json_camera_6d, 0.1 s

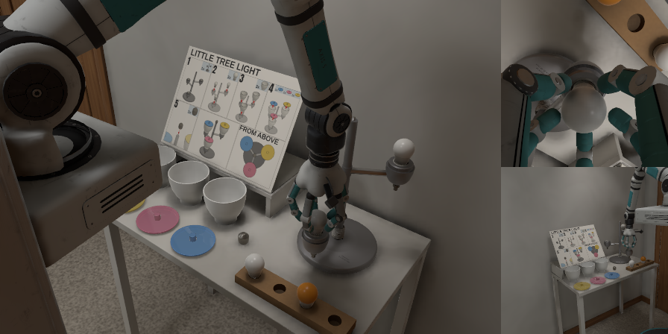R 146 111 1056, -1 83 55, -64 -43 64, 51, tips 0 -34 147, 32 -10 146, 20 27 147, -20 27 146, -32 -10 146. Base. Camera 845, 0 -83 -55
{"arm": {"position": [0.146, 0.111, 1.056], "rotation": [-0.766, 0.350, -0.539, -0.642, -0.429, 0.635], "gripper": 0.051, "thumb": [0.000, -0.034, 0.147], "index": [0.032, -0.010, 0.146], "middle": [0.020, 0.027, 0.147], "ring": [-0.020, 0.027, 0.146], "little": [-0.032, -0.010, 0.146]}, "base": [0.000, 0.000, 0.000]}

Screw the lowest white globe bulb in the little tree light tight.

{"arm": {"position": [0.146, 0.111, 1.057], "rotation": [-0.415, 0.505, -0.757, -0.910, -0.235, 0.342], "gripper": 0.051, "thumb": [0.000, -0.034, 0.147], "index": [0.032, -0.010, 0.146], "middle": [0.020, 0.027, 0.147], "ring": [-0.020, 0.027, 0.146], "little": [-0.032, -0.010, 0.146]}, "base": [0.000, 0.000, 0.000]}
